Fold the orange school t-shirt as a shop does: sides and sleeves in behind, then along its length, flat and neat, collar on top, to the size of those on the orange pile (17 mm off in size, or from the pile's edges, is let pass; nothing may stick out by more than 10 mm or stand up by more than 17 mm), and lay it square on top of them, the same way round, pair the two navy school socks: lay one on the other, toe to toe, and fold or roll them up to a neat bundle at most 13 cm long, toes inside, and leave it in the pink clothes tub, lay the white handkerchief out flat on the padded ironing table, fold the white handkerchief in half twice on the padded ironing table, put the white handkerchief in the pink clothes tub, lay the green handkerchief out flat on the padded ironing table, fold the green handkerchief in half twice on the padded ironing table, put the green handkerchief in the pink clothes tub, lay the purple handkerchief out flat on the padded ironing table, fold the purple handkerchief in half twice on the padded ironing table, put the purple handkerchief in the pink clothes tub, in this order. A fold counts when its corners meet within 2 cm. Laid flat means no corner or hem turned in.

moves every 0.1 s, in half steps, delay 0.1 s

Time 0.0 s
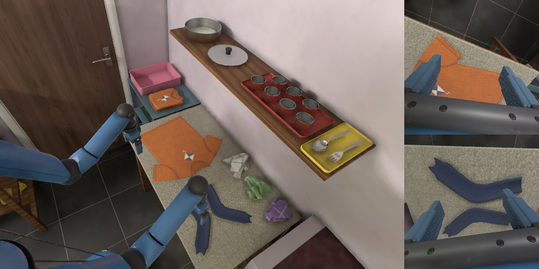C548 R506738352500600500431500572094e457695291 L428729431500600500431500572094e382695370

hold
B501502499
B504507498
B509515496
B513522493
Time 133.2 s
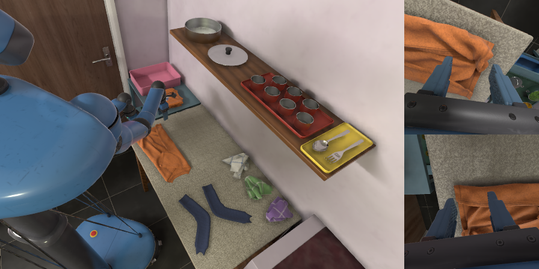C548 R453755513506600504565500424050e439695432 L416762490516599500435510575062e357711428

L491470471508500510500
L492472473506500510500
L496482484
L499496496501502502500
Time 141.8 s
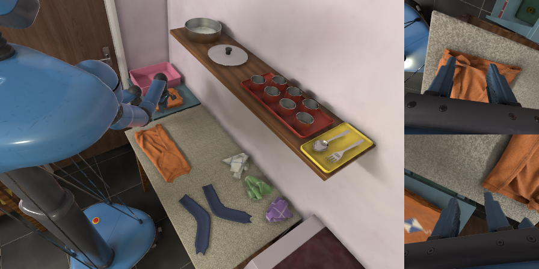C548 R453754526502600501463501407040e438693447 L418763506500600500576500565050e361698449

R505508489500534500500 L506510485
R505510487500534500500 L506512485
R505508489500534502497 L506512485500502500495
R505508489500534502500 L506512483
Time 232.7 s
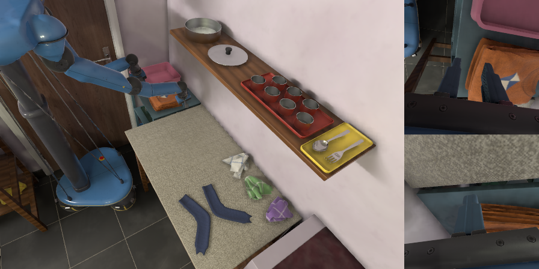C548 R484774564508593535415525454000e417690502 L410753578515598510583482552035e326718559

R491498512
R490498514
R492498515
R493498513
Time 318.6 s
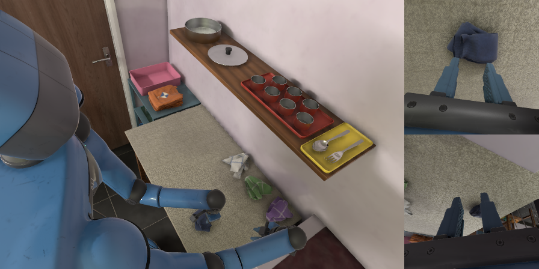C548 R572752336465588532459516410030e516700291 L521760357494599514462485591041e445709360

L497548472506496501500
L498540483
L500530494
L500526500
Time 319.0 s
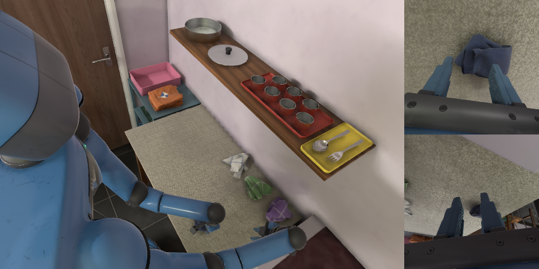C548 R572752336465588532459516410030e516700291 L520770351492598518460481589058e447708357

L500524502
L500524500
L500526500
L500526500
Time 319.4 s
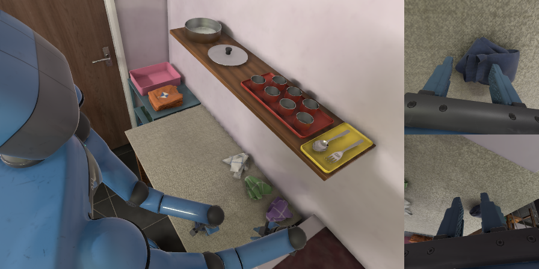C548 R571752336465588532459516410030e516700291 L520776351492598517460481589058e447708357

L500522500
L500512500
L498504500
hold
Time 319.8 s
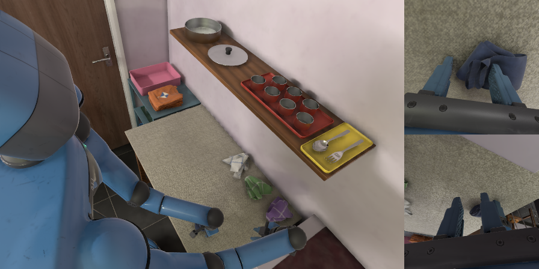C548 R572752336465588532459516410030e516700291 L520780351492598517459481589058e448708357

hold
hold
L499500504502500500493
L498500508505500503486
L496500507507500504500
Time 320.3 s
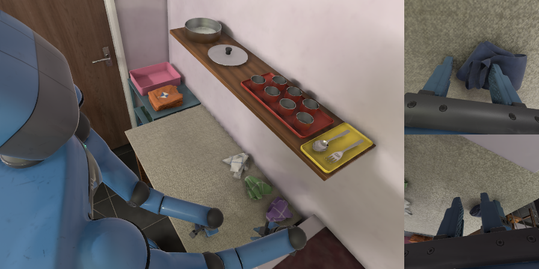C548 R572752336465588532459516410030e516700291 L520781352492598518460480589058e448708357

L496500507506500501479
L496502507506500501500
L496500507505500503490
L497500505505500503500
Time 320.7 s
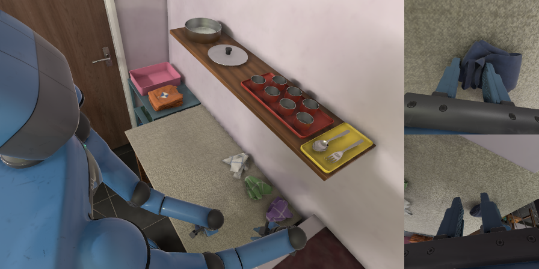C548 R572752336465588532459516410030e516700291 L519781353490597523460475588037e449707356

L499502506506500501490
L497500505507500504500
L497500505509500504493
L497500505507500504500
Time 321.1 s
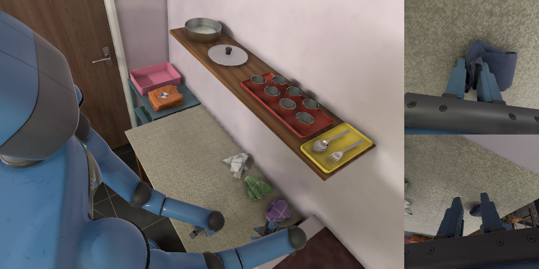C548 R571752336465588532459516410030e516700291 L519781355487595527461470587022e450706356

L497500505507500504492
L497500505509500504500
L495502505509500504494
L496502507507500504494
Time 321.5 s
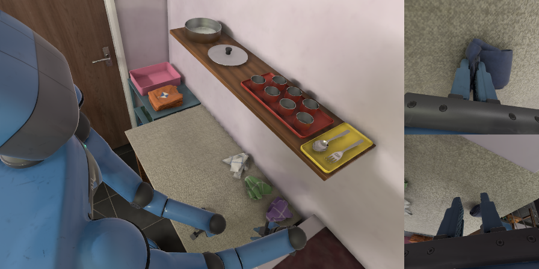C548 R571752336465588532459516410030e516700291 L519780356485593534462463585012e453705354

L496500507507500504495
L497500505506500501495
L498502501502500500495
hold
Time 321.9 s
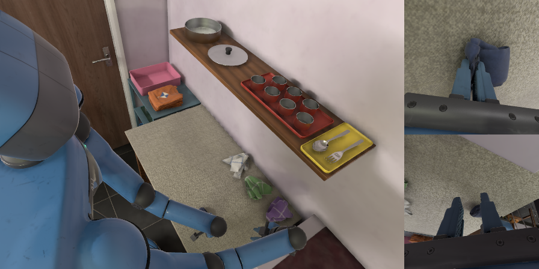C548 R572752336465588532459516410030e516700291 L518780357483591539463458583010e454704353

L498502501
hold
hold
L497490503498500500500
L495478505498498500500
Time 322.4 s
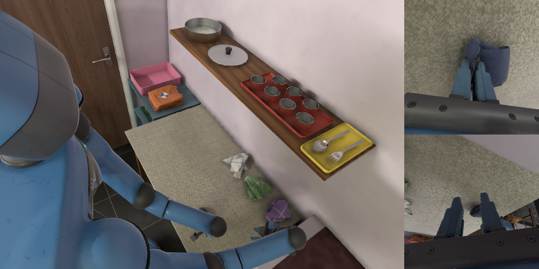C548 R572752336465588532459516410030e516700291 L518779357483591538463459583010e453705354

L496474507498498500500
L498472508496498499500
L499472506
L499472506498500500500
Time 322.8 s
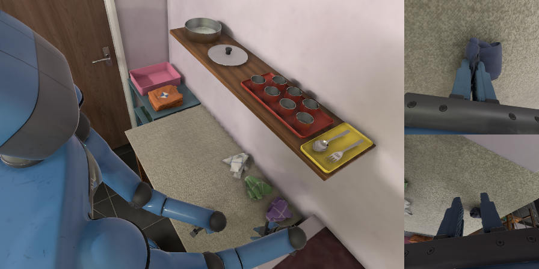C548 R571752336465588532459516410030e516700291 L517774358483592535461461583010e451706355

L497472505498500500500
L497474505498498500500
L500484502
L500494500
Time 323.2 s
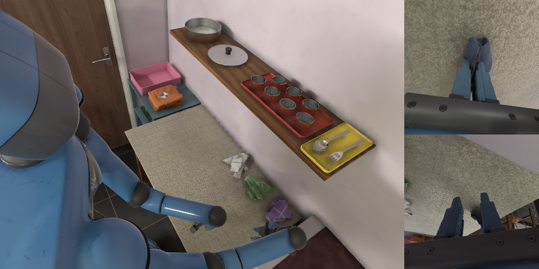C548 R572752336465588532459516410030e516700291 L517768359484593534460463584010e449707356

L500498500500500500500
hold
hold
L494482533
L487466567
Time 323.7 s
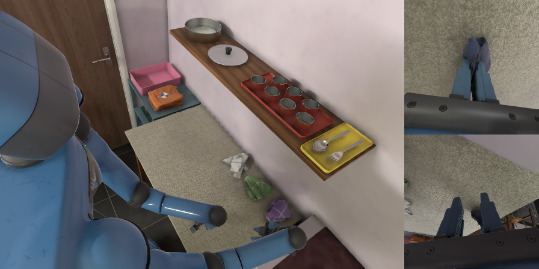C548 R572752336465588532459516410030e516700291 L517768359484593533460463584010e449707356

L484462579
L487460577502498500500
L487460577
L487460575
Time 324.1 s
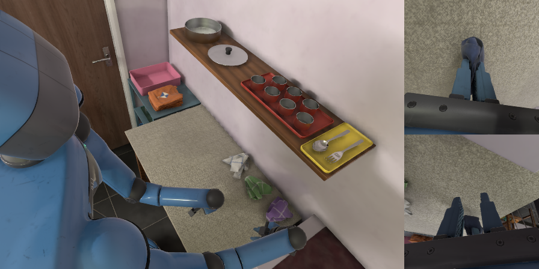C548 R571752336465588532459516410030e516700291 L514760375484593533459463584010e444710362

L485462575
L487464577502498500500
L489472578
L490480580503498503500
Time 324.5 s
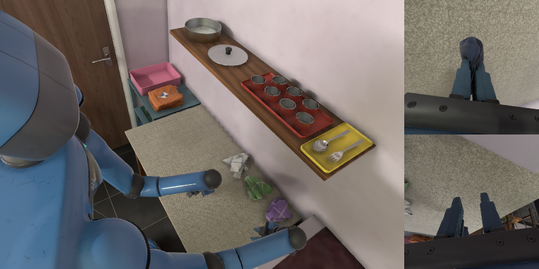C548 R572752336465588532459516410030e516700291 L511751392484593533459463583010e442711367

L490484582505498503500
L492484580506498501500
L492484580506498501500
L490484580
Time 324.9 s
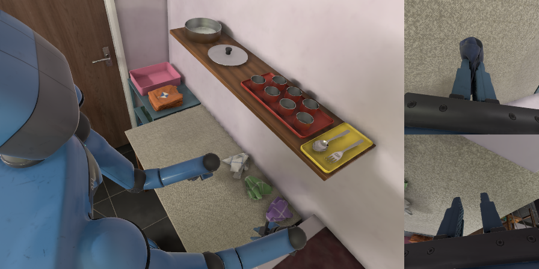C548 R572752336465588532459516410030e516700291 L509747410482592535458461582010e443710373

L490484582503500503500
L490484582505500503500
L492484580506498501500
L490486580506498501500
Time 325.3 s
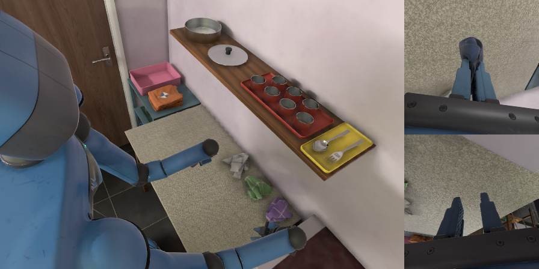C548 R571752336465588532459516410030e516700291 L507744429480591537459458581010e446708379

L490484580506498501500
L490484580
L492484582504498501500
L490484580505498503500
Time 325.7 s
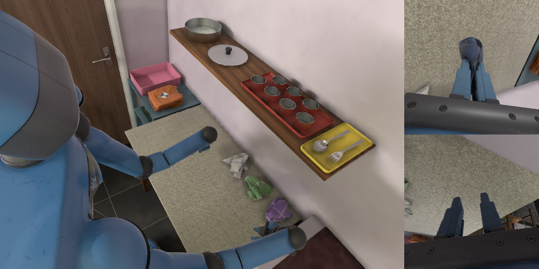C548 R572752336465588532459516410030e516700291 L505741447478589539458455579010e449705387

L490484580
L492484580506500501500
L492482580
L492484574504498501500
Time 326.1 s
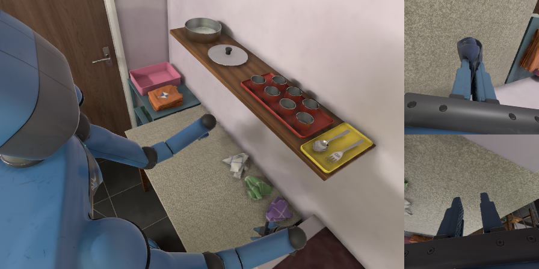C548 R572752336465588532459516410030e516700291 L503738465476588542458452577010e452700395

L493490546
L497496514502500500500
hold
hold
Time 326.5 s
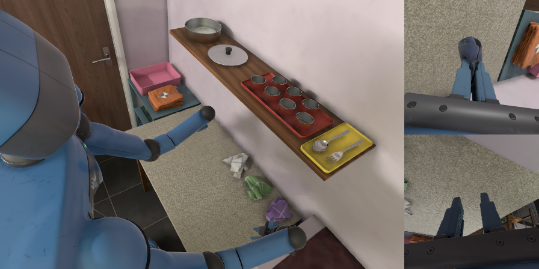C548 R572752336465588532459516410030e516700291 L501736476476587543457451576010e454696401

hold
hold
B500501500
B500504500
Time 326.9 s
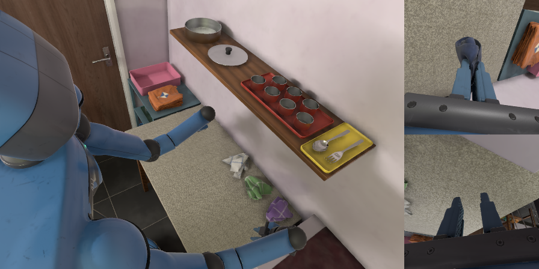C548 R572752336465588532459516410030e516700291 L502735476476587543458450576010e454696401

B500509500
B500515500
B499521500
B499526500
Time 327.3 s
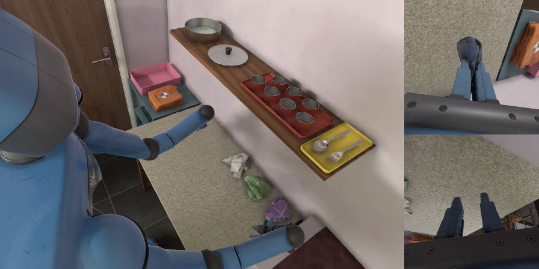C548 R570752339465588532459516410030e514700294 L500735478475587543458450576010e452696404

B500530500
B500534501
B499539501
B499543500
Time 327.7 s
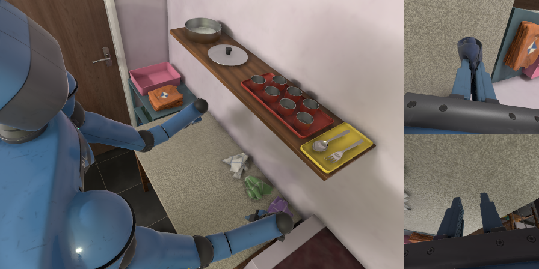C548 R562752350465588532459516410030e507700306 L492735490475587543457450576010e445696415

B499547500
B499551500
B499554500
B499557500
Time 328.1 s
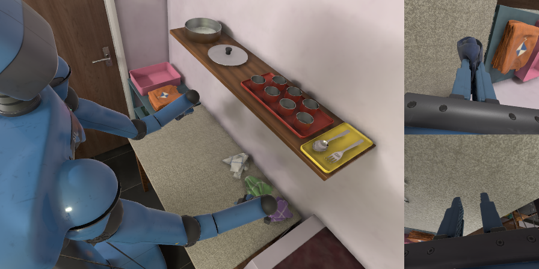C548 R551752368465588532459516410030e496700323 L481735507475587543457450576010e433696433

B498559501
B498561501
B499563500
B499564500
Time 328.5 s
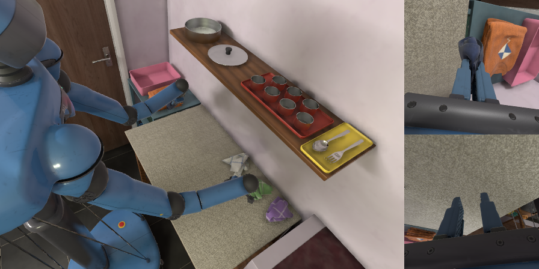C548 R536752390465588532459516410030e481700345 L466736530475587543457450576010e418696455

B499564501
B499565501
B499565500
B498564500
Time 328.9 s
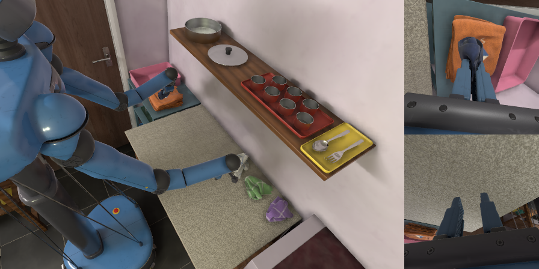C548 R521752415465588532459516410030e465700370 L450735554475587543457450576010e403696479

B498564501
B499563501
B499560500
B499558500
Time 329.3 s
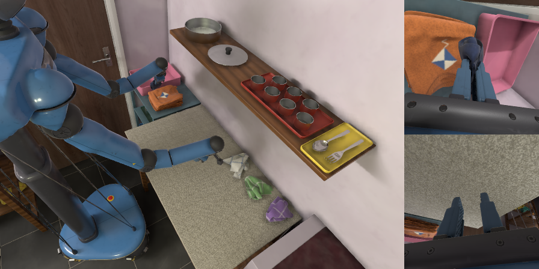C548 R505752439465588532459516410030e450700394 L434735578475587543457451575010e387696503

B499555500
B499552500
B499549501
L500498498502500500500 B499546501
